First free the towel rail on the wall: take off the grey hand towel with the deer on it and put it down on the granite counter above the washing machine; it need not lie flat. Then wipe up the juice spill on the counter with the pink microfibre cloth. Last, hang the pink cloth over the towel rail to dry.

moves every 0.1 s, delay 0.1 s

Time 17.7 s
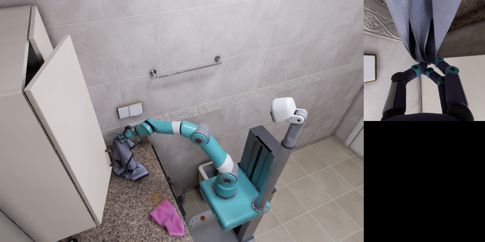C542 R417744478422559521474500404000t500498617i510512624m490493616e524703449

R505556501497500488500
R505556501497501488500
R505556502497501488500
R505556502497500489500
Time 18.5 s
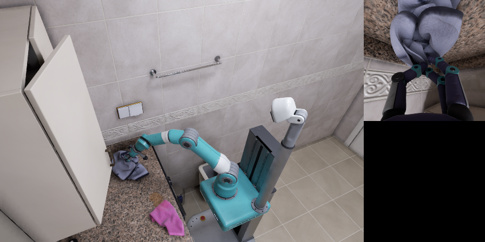C542 R421786479443581516473500404000t500499617i510512624m490491616e512714452

R501520500499500496500t500516490i500473486m500495497
R500509499t500494502i500495496m500517506
R500504500t500467507i500522500m500541509
Rt500456505i500531499m500546507
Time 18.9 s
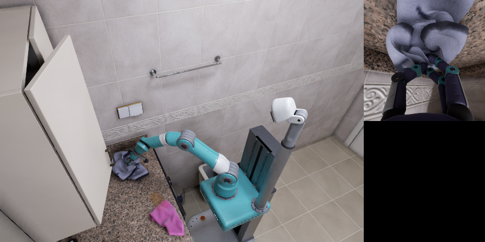C542 R421794479447584515472500404000t500495618i510514624m490500619e509719454

Rt500452503i500535498m500541505
Rt500463496i500527495m500538499
Ri500517495m500532496
Rt500498500m500526495
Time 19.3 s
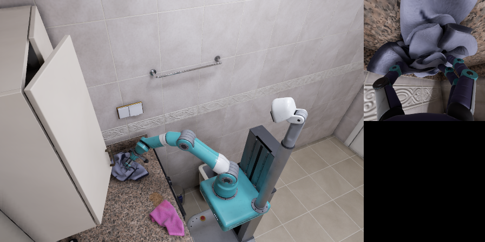C542 R421794479447584515472500404087t500446620i510553621m490542623e509719454

Rt500507502i500502499m500519495
Rt500510503i500494502m500506499
Rt500509501i500492503m500495502
Rt500514500i500486503m500484504
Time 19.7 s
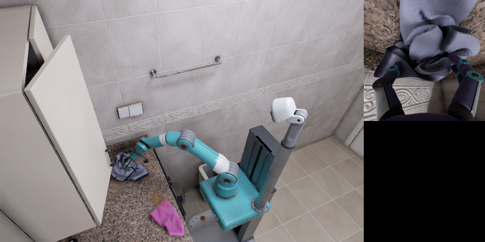C542 R421794479447584515472500404086t500454622i510551621m490557620e509719454

Rt500524498i500479502m500475503
Rt500534493i500471499m500468500
Rt500532491i500472497m500470498
Rt500519494i500482497m500480497
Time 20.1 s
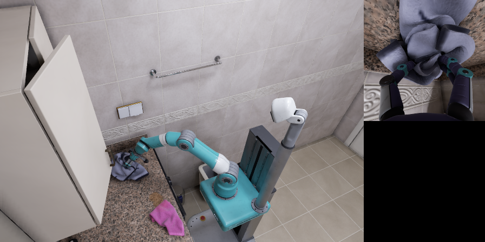C542 R421794479447584515472500404036t500480619i510529623m490532623e509719454

Rt500514496i500481495m500480495
Rt500505501i500490498m500488497
Rt500499504i500496501m500495500
Rt500496504i500501502m500499501
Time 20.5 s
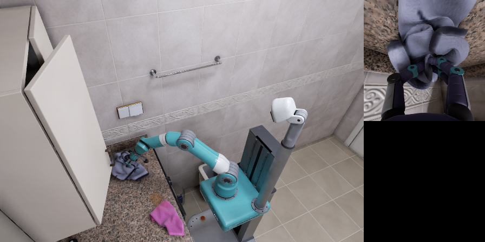C542 R421794479447584515472500404006t500494616i510513620m490516620e509719454

Rt500496503m500500501
Ri500501501
Rt500498502i500501501m500500501
Rt500498502i500502501m500500501
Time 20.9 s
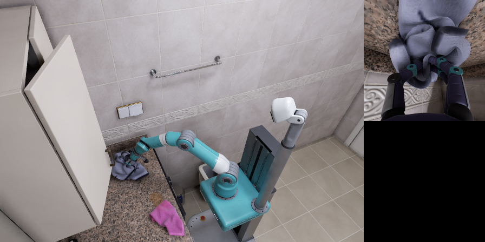C542 R421794479447584515472500404012t500489620i510514622m490517622e509719454

R500499500t500498502m500501501
R504490499
R509480497m500499500
R514471494500501499500m500499500
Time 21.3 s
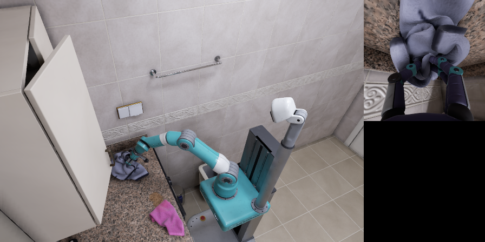C542 R423790478447584515472500404015t500487622i510515622m490517623e511716453

R517468490
R520469485499503497500
R524473478497504496500t500494500i500503500m500502500
R528480468496507494500t500486500i500511500m500510500
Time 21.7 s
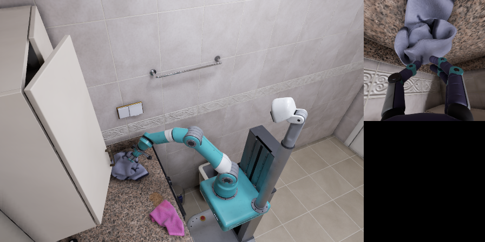C542 R431778472450585515469499405016t500486622i510516623m490517623e519707449

R531487460495509492500t500478500i500519500m500518500
R532492454494510490500t500473500i500525500m500525500
R533495453493511490500i500520500m500520500
R533498453493511490500i500513500
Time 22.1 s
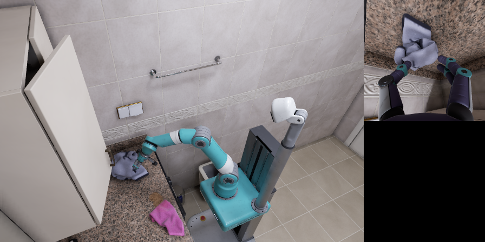C542 R443774457461591515458497409057t500464623i510535623m490535623e526701443

R533500453494511490500
R533502452494510490500
R533503453494509491500t500507500i500495500m500496500
R534506452494508492500i500492500m500494500
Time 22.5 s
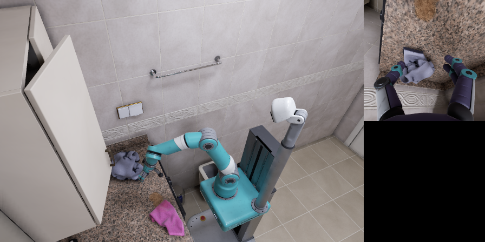C542 R459774436476597511443496418072t500457622i510543623m490543623e534697434

R534508453495508492500t500506500i500495500m500495500
R534511453495508492500t500502500i500495500m500495500
R533512454495507493500i500495500m500495500
R533514454496506494500m500495500
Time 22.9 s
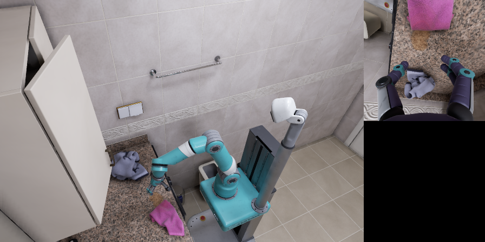C542 R473778417487599507434497425060t500462622i510536623m490537623e538695429

R533516455496505494500t500502500
R533517455496505495500t500503500
R533517455496506495500t500502500i500498500m500498500
R532516457496505495500t500509499i500492499m500492499
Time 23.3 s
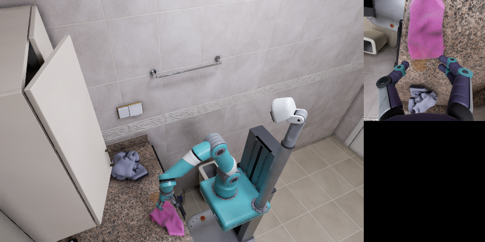C542 R487784398494600504428498430055t500464622i510533623m490533623e540695423

R529515461496505495500t500503500i500498500m500498500
R522512469497504496500t500501500i500502500m500501500
R515508479498502497500
R508504488i500503500
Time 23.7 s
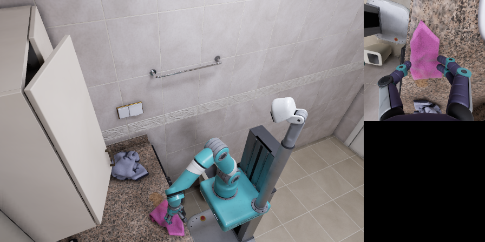C542 R496789385499600501425500434050t500467622i510532623m490532623e541696418

R504502495499501499500
hold
hold
hold
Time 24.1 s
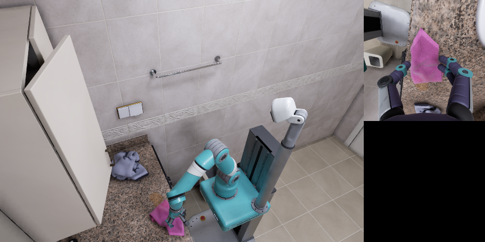C542 R497790384500600500424500435052t500466622i510533623m490532623e541696418

R500510500
R501521500500499500500
R502530500
R503533500
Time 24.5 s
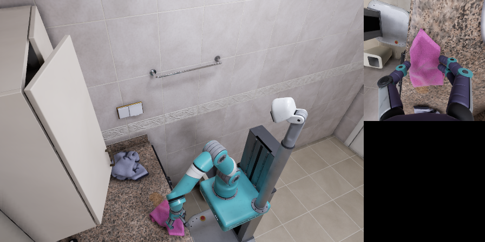C542 R497795384500600500425500434052t500466622i510533623m490533623e539697416

R502530500
R501524500
R501519500
R501517500
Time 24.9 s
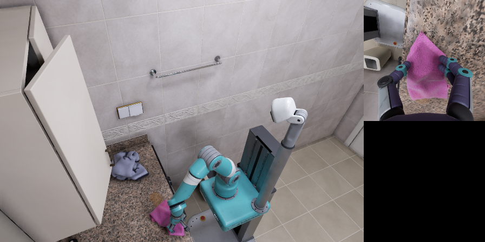C542 R498807384500600500425500434052t500466622i510533623m490533623e534701412

R500516500
R500515500
R500509501
R500503500
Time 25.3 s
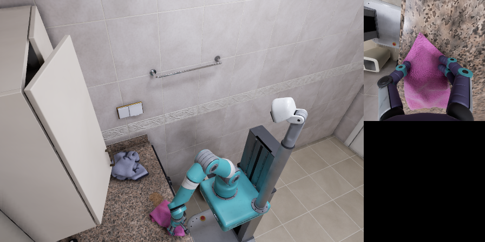C542 R498813384500600500425500434052t500466622i510533623m490532623e530704409

Rt500504500i500496500m500496500
Rt500505500i500495500m500495500
hold
Rt500505500i500495500m500495500
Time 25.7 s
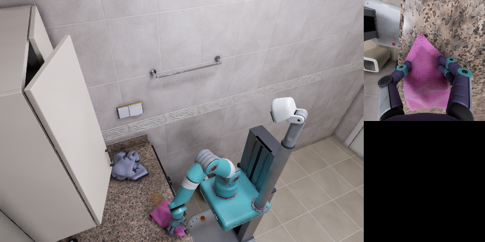C542 R498813384500600500425500434046t500469622i510530623m490530623e530705409

Rt500505500i500496500m500495500
Rt500505500i500496500
Rt500505500i500496500m500496500
Rt500505500i500496500m500496500
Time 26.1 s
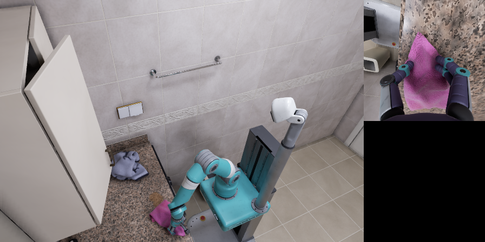C542 R498813384500600500425500434038t500474622i510526623m490526623e530705409

Rt500505500i500496500m500496500
Rt500505500i500496500m500496500
Rt500505500i500496500m500496500
Rt500505500m500496500
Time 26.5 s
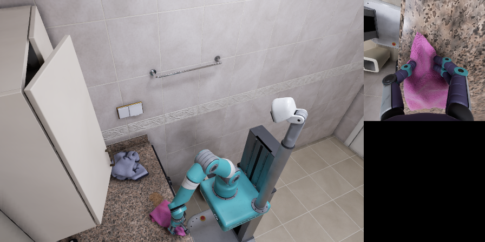C542 R498813384500600500425500434029t500479622i510522622m490522623e530705409

Rt500505500i500496500m500496500
Rt500505500m500496500
Rt500505500i500497501m500496501
Rt500505500i500497501m500496501
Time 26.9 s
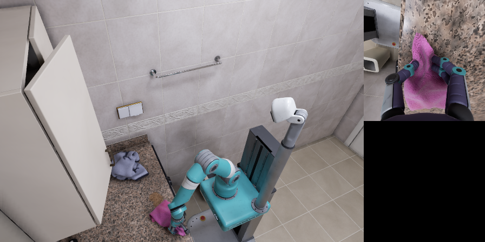C542 R498813384500600500425500434020t500484622i510519622m490519623e530705409

Rt500504500i500496500m500496500
Rt500504500i500495500m500495500
Rt500504500i500495500m500495500
Rt500504500m500495500
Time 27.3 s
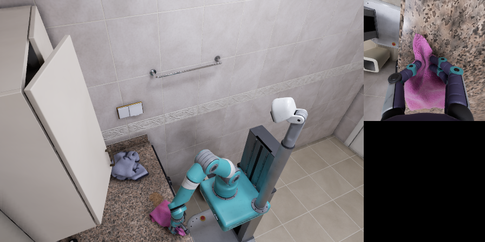C542 R498813384500600500425500434012t500488622i510515623m490515623e530704409

Rt500504500i500496500m500495500
Rt500505500i500495500m500495500
Rt500505500m500494500
Rt500501500i500495500
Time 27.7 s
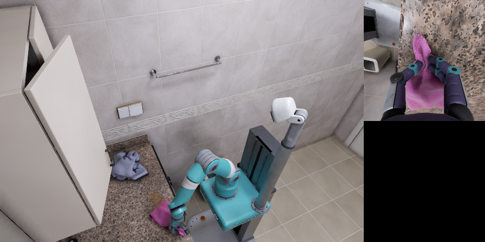C542 R498813384500600500425500434008t500490623i510512623m490512624e530704409

Rt500500499i500494500m500493499
Rm500498499
Ri500493499
Ri500493499
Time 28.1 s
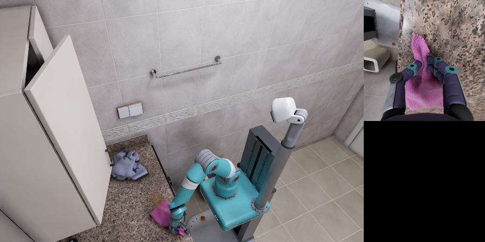C542 R498813384500600500425500434007t500488623i510509624m490511624e530704409

Ri500493499
Rt500514494i500489495m500489496
Rt500526485i500480489m500479490
Rt500534475i500473482m500472483
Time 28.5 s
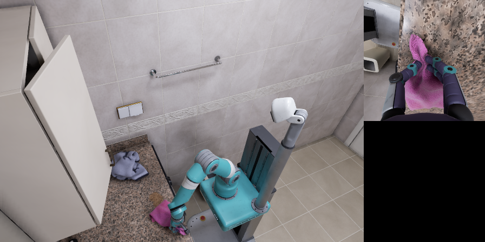C542 R498813384500600500425500434004t500489622i510507623m490509623e530704409

Rm500473484
hold
Rt500532477i500474484
hold
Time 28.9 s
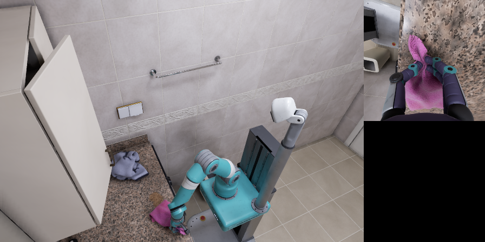C542 R498813384500600500425500434002t500491621i510506623m490508623e530705409

hold
R499491504
R498480507
R497466511
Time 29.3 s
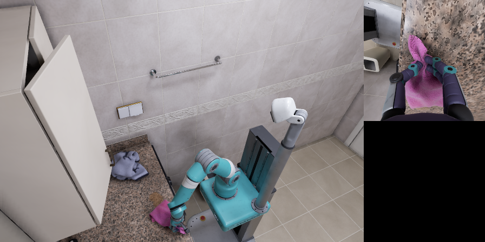C542 R498811385500600500425500434002t500491621i510506623m490508623e531704410

R496457513
R489453515500501500500
R479455516500502500500
R465467516501505500500
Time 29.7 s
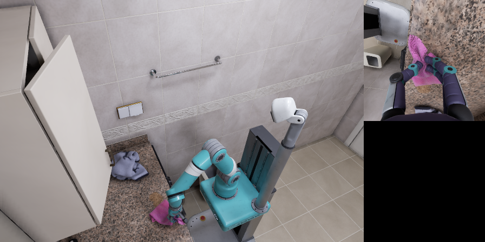C542 R493791391500600499424499435002t500491621i510506623m490508623e539696420

R456483516501507500500
R458506519501506500500
R467526523500504500500
R478540525
